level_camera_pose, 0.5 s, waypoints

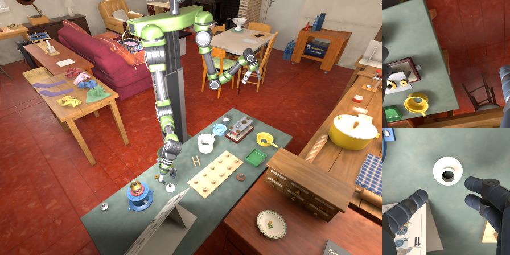R -167 1013 691, 0 100 1, 65 0 76, 43, tips 0 -31 145, 12 30 146, -12 30 147. L 477 808 1499, 0 100 0, 92 0 40, 126, tips 0 75 145, 12 -74 147, -12 -74 147. Base. Camera 1875, -2 66 75, 100 3 0
R458753423500600501565500576043t500500500i500500500m500500500 L619702625500600500592500540126t500500500i500500500m500500500 B500500500

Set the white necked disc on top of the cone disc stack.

R459772423500600501565499576043m500499500
